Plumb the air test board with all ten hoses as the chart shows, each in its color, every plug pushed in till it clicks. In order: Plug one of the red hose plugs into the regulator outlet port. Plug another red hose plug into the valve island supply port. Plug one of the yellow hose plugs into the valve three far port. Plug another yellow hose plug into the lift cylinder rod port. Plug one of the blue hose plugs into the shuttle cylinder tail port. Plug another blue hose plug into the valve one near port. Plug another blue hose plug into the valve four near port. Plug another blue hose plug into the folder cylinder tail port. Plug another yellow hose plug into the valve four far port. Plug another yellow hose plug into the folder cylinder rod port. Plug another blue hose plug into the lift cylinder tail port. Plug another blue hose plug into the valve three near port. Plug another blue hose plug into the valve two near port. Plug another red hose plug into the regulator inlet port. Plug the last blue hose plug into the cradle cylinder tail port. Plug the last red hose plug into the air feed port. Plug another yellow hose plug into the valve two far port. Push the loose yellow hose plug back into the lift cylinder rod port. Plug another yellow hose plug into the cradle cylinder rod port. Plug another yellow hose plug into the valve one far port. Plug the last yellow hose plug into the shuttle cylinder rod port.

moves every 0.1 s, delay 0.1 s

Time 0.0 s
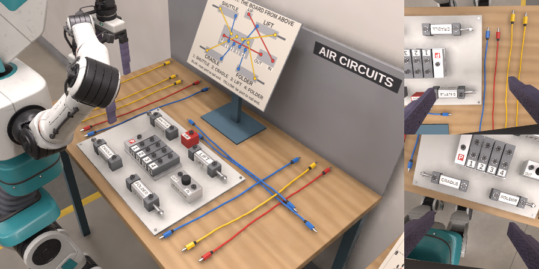C539 R428681493500600500573500431128e451611422 L428680559500600500427500569128e357623579

hold
B500500498
B500500494
B500500489
B500500483
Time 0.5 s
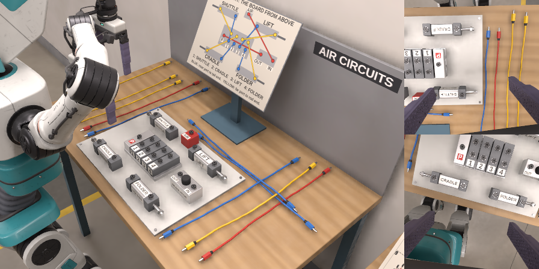C539 R428681492500600500572500430128e451611421 L429681558500600500428500569128e357623579

B500500477
B500500471
B500500465
R500500499 L501500499 B500500460
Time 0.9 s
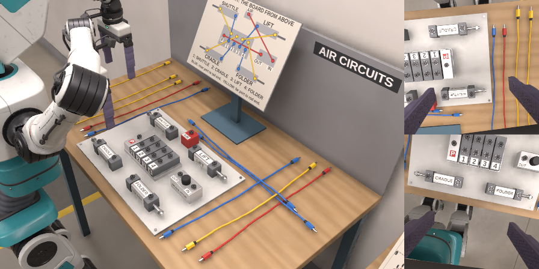C539 R428681486500600500566500425128e447611414 L435681552500600500434500575128e364623579

B500500455
B500500451
B500500446
B500500442
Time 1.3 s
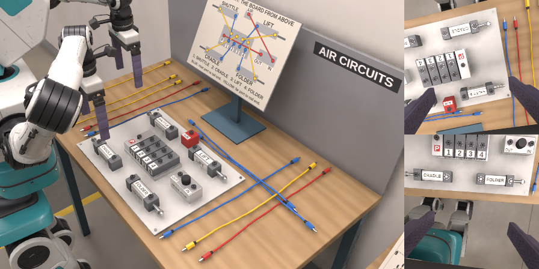C539 R429681475500600500555500416128e437611402 L445681539500600500445500584128e378623576

B500500438
B500500434
B500500430
B500500427
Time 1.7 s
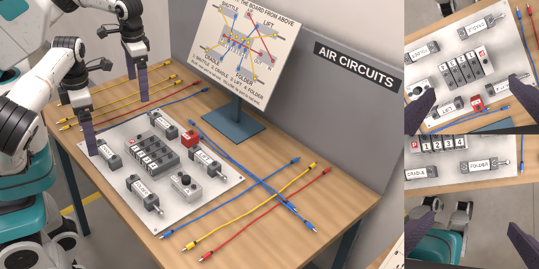C539 R426681460500600500537500407128e421611387 L455681520500600500462500593128e396623569

B500500424
L500500499 B500500422
B500500420
B500500418
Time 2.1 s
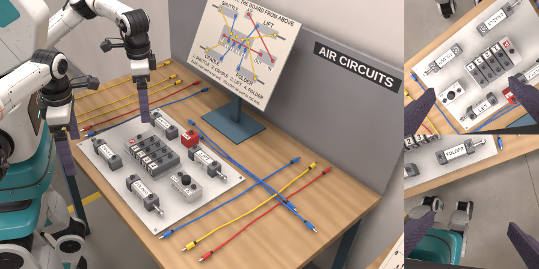C539 R420682443500600500515500401128e398611374 L462681494500600500485500599128e416623557

B500500417
B500500416
B500500416
B500500416
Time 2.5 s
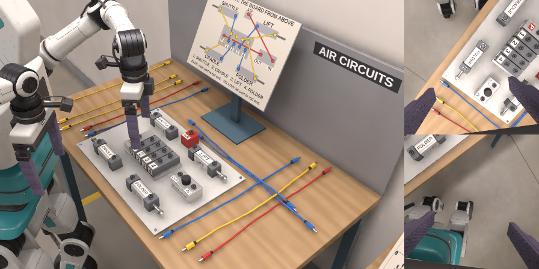C539 R409682427500600500489500401128e370611366 L462681466500600500511500599128e433623538

B500500416
B500500417
B500500418
B500500420
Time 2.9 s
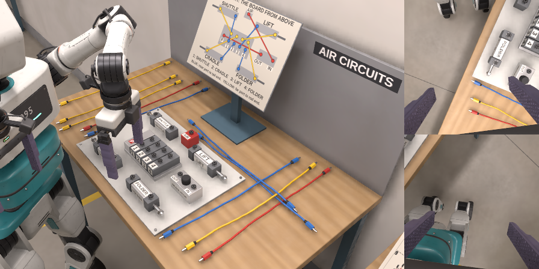C539 R394682415500600500464500407128e340611365 L455681438500600500536500593128e446623515

B500500422
B500500424
B500500426
B500500429
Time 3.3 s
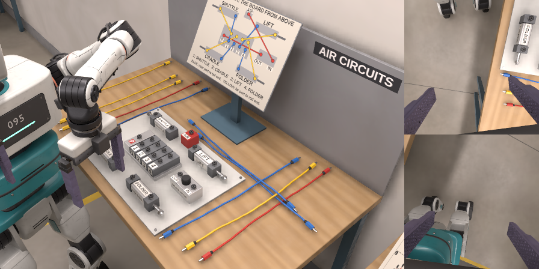C539 R377682407500600500443500418128e313611372 L442681415500600500557500582128e452623492

B500500433
B500500437
B500500441
B500500445
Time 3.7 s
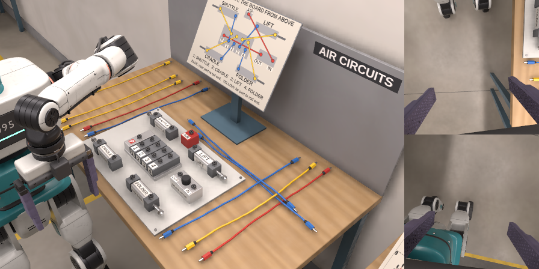C539 R362681403500600500427500431128e292611382 L427681398500600500573500569128e452623471

L501500501 B500500450
B500500455
B500500460
B500500465
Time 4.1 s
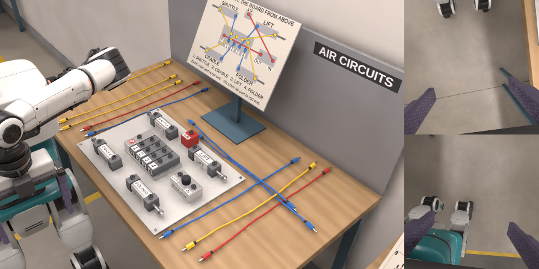C539 R351681403500600500418500443128e277611393 L415681388500600500582500557128e450623456

B500500470
B500500476
B500500481
B500500487
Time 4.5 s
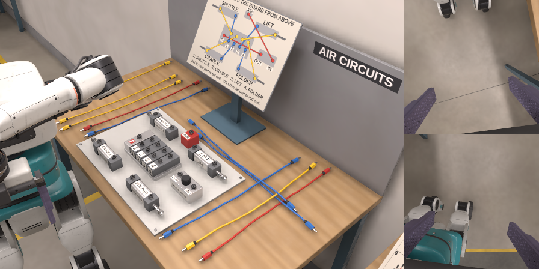C539 R344681403500600500413500450128e269611400 L407681383500600500587500550128e447623447

R501500500 L501500500 B500500493
B503500498
B513500500
B528500500
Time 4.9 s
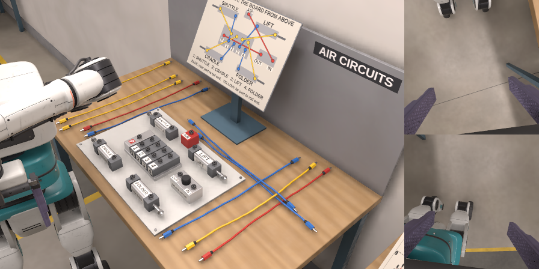C539 R343681403500600500412500452128e268611402 L405680382500600499588500548128e447623444

B542500500
B551500499
B556500499
B556500499
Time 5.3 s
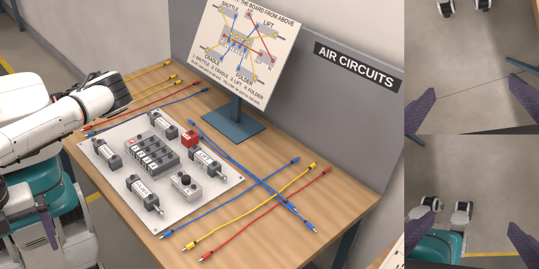C539 R352682386500600500412500452128e276611388 L415681364500600500588500548128e455623429

B551500500
B541500500
L499499502 B529500500
B514500500
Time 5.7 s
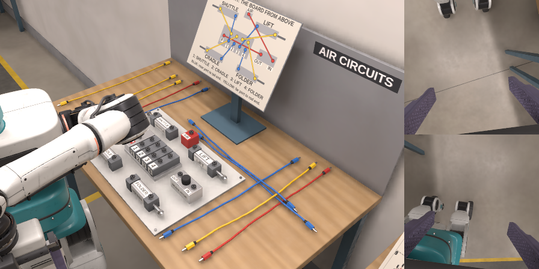C539 R363682367500600500412500452128e287611368 L425681346500600500588500548128e466623410

B502500502
B498500506
B499500513
B500500520
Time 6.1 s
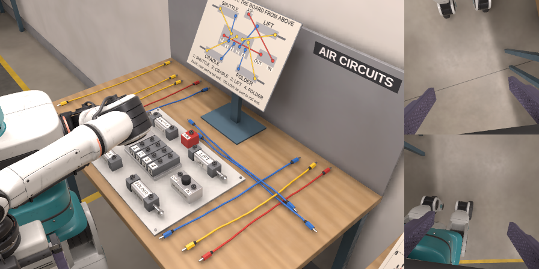C539 R364681366500600500413500451128e289611364 L426680346500600500587500549128e467623407

B500500526
B501500532
B501500538
L501500500 B500500543
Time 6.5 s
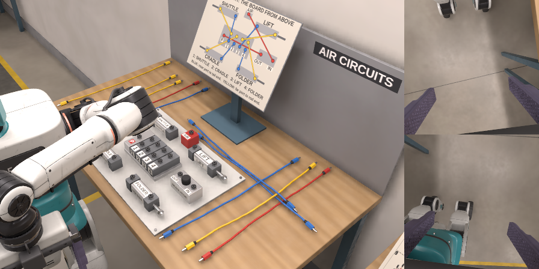C539 R371681365500600500417500444128e295611358 L435680351500600500583500557128e470623415

B500500548
B500500553
R501500500 B500500559
B500500563
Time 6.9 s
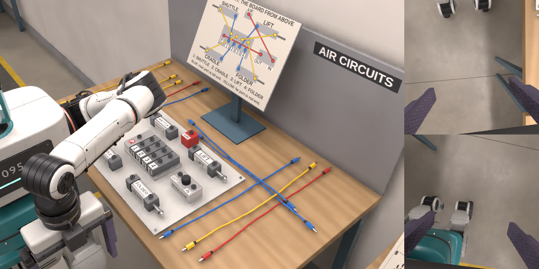C539 R383681366500600500427500432128e308610348 L448680361500600500573500569128e473623429

B500500567
B500500570
L500500501 B500500573
B500500576
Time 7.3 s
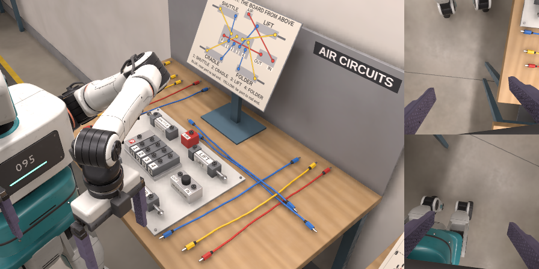C539 R398682370500600500443500418128e329610337 L463680379500600500557500582128e473623450

B500500579
B500500581
B500500582
B500500583
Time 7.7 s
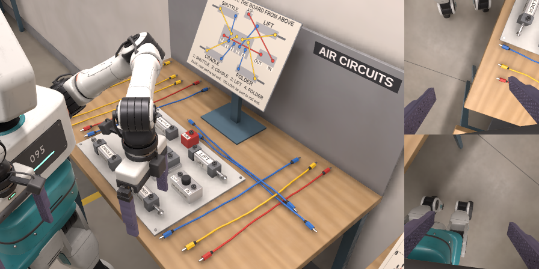C539 R415682378500600500465500406128e355610329 L476680403500600500535500594128e468623474

B500500584
B500500584
B500500583
B500500582
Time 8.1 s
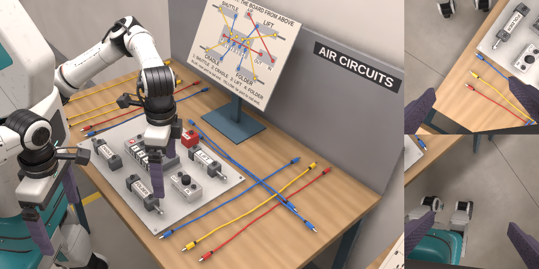C539 R430682391500600500490500401128e385610328 L483680430500600500510500600128e457623497

L500500500 B500500580
B500500579
B500500576
B500500573
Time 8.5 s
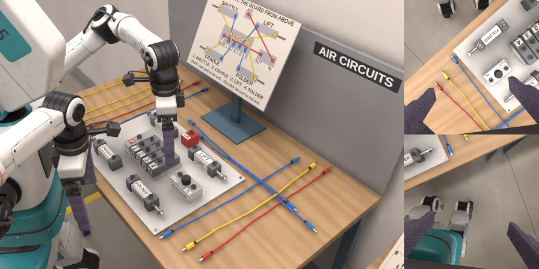C539 R441682406500600500515500401128e412610335 L482681458500600500485500599128e441623516

B500500570
B500500567
B500500563
B500500558
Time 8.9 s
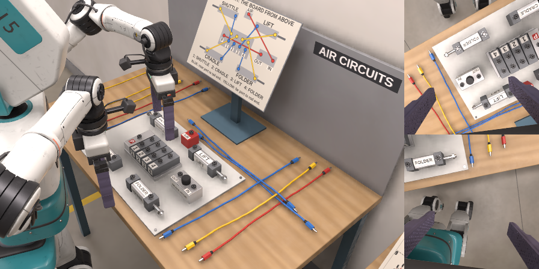C539 R447682421500600500535500406128e435610346 L476681480500600500465500594128e423623529

B500500553
B500500548
B500500543
B500500538
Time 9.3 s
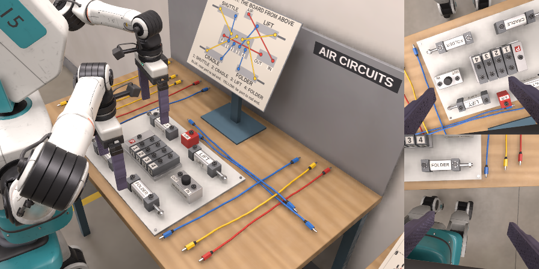C539 R449682433500600500550500413128e450610357 L469680496500600500450500587128e407623536

L501500499 B500500532
R500500499 B500500526
B500500519
B500500513
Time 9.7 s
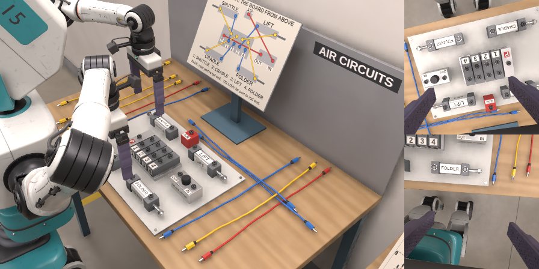C539 R449682440500600500558500418128e458610365 L463680505500600500442500582128e398623539

B500500507
B504500502
B516500500
B528500500
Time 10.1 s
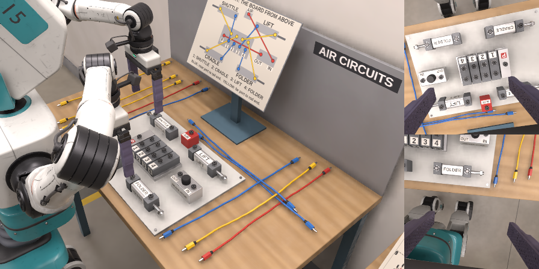C539 R450681442500600500559500419128e460610368 L463680507501600500441500581128e396623540

L503502502 B532500500
B523500500
hold
hold
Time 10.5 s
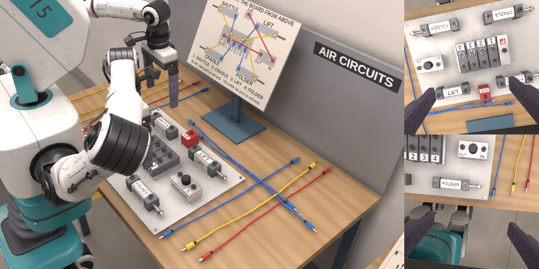C539 R461682450499600500559500419128e470611374 L473681514500600500441500581128e405623547

hold
hold
hold
hold
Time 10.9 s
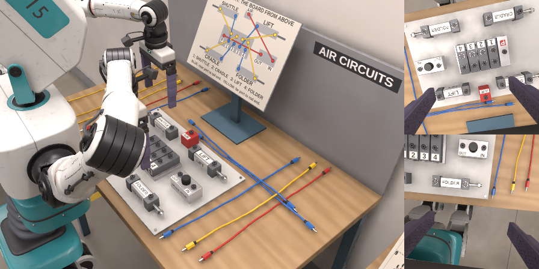C539 R459682449500600500559500419128e469610374 L472681513500600500441500581128e405623546

hold
hold
R500500501500501501500
R499500502501502502500
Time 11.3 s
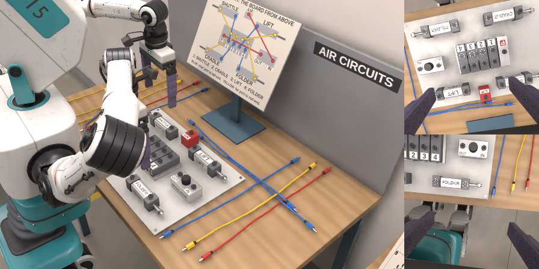C539 R459682449500600500559500419128e469611374 L472681513500600500441500581128e405623546

R497501503503504502500e498501495
R496501504504507504500
R496500505505508506500e496502492
R495499507506510507500e494502490
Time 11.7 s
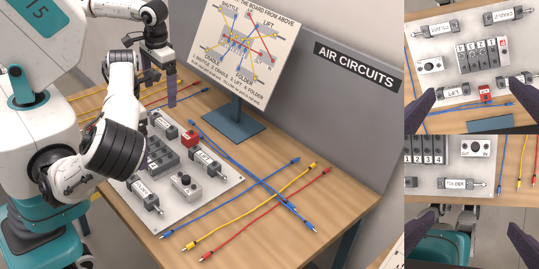C539 R458682450495600505552507415128e469611373 L472680513500600500441500581128e405623546

R494498509507512508500e494504489
R494497511508514509500e495505487
R495495514510516511500e494506486
R496493516511518513500e494508484
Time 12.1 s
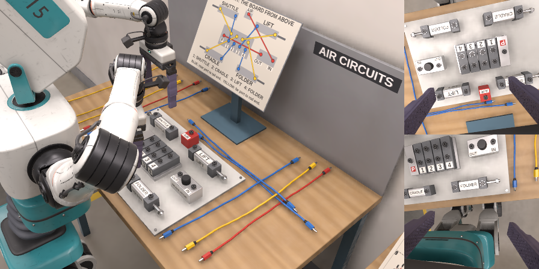C539 R455681455484597518533523408128e467613368 L472680513500600500441500581128e405623546

R497490518511520514500e494509484
R499487521513521516500e494510483
R502483522514522517500e493512482
R505479522514524519500e494514481
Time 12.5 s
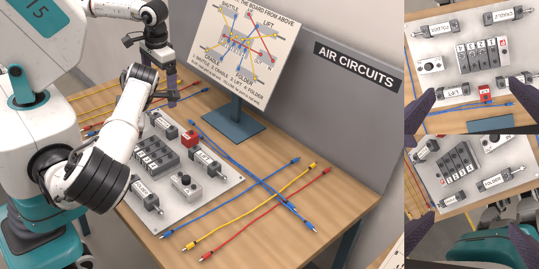C539 R455676463472586543496543410128e464616361 L472680513500600500441500581128e405623546

R509476523515525522500e494516481
R515472523516526524500e494517481
R521469521516527525500e495520481
R527468518517527527500e496521482
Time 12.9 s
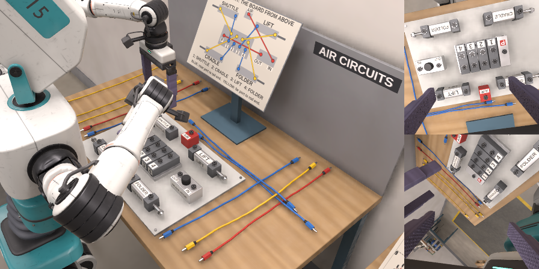C539 R460664473469562572447552433128e461623353 L472681513500600500441500581128e405623546

R533468514517526530500e497522483
R539468510517526532500e498523485
R545472505516526534500
R549477501516526536500
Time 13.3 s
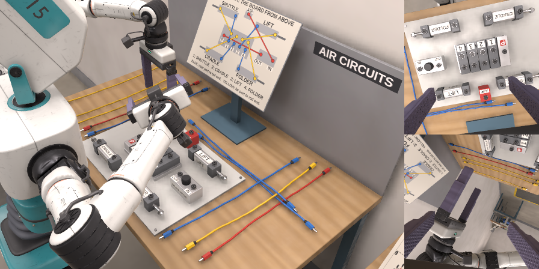C539 R476650479482528594408528474128e460633346 L472681513500600500441500581128e405623546

R552485497516525537500
R554494493514523538500
R554504491513522540500
R552516491512521541500
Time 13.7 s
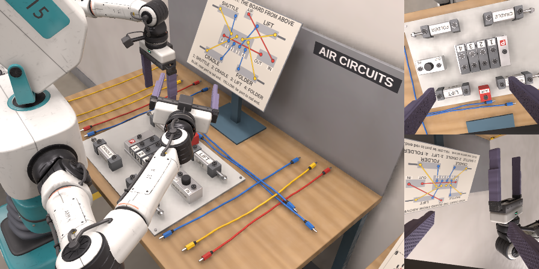C539 R499645476510503599405472511128e461644341 L472680513500600500441500581128e405623546

R548528491511520541500
R543539491508519542500
R535548493506517542500
R526557494504517541500
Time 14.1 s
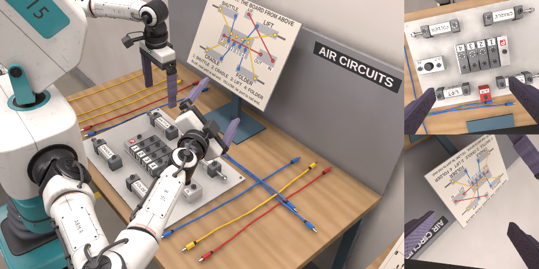C539 R519659472538504593447419525128e465655340 L472680513500600500441500581128e405623546

R517564496502516541500e514519506
R510569496500516541500e515516507
R505571495498517542500e518514511
R503571492496520544500e520513514
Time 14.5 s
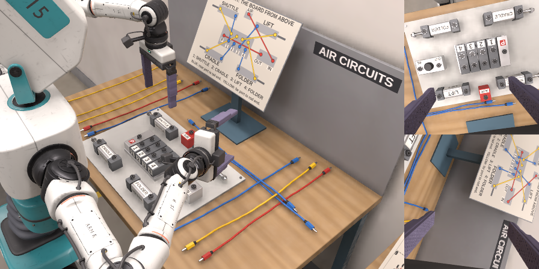C539 R526688470549530582512405527128e471663342 L472680513500600500441500581128e405623546

R503566488494524544500e523512517
R503556484494527542500e524510519
R503543482493528538500e523502521 Le500499500
R502530481492529534500e523496522
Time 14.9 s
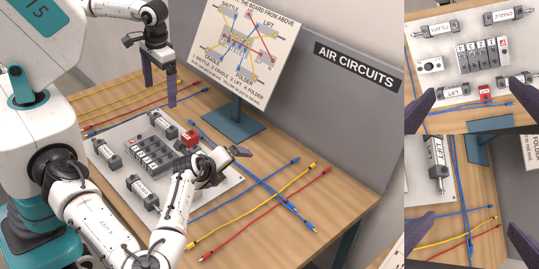C539 R527714465544566561575435515128e480669349 L472681513500600500441500581128e405623546

R500522479491532534500e524491525 Le500498499
R496513480490530529500e520488524 Le500499498
R492504480490527525500e516487522
R487498481489526523500e514485520
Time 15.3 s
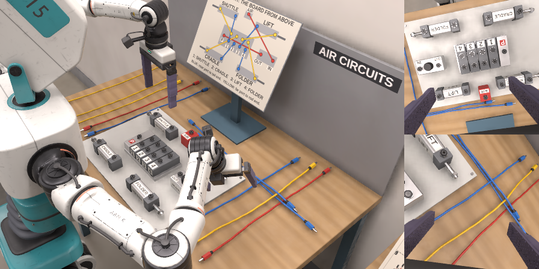C539 R526722456529589534595477481128e489666359 L472681513500600500441500581128e405622546

R484495482488525521500e513484521
R482492482488523518500e510483519
R481490482488520516500e508483518
R482489484488518514500e507485517
